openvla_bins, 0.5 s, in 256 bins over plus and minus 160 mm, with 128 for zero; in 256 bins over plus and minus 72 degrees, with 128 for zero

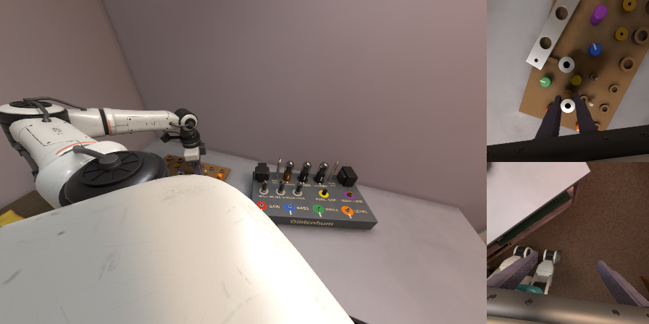R 352 314 11, 0 77 64, 47 57 -68, 128. L -185 62 689, 0 76 64, -18 -63 75, 26. Base. Head 62 40. Camera 1340, 0 -77 -64

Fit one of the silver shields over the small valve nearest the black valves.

128 128 128 128 128 128 255 128 115 117 128 128 128 0 128 128 128 128 128
